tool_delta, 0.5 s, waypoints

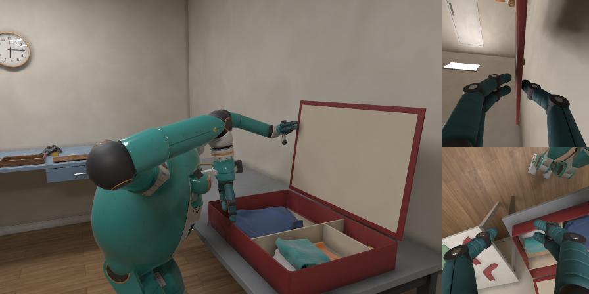R 26 328 826, 13 99 3, -12 -1 99, 61, tips 0 -40 145, 12 39 147, -12 39 146. L 375 187 1567, 42 -26 -87, 90 6 42, 14, tips 0 17 146, 12 -14 147, -12 -15 146. Base. Camera 608, 0 18 98, 100 0 0

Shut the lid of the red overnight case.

R500500500500500500501t500500500i500500500m500500500 L502450499505500517498t500498499i500500500m500500500 B500500500
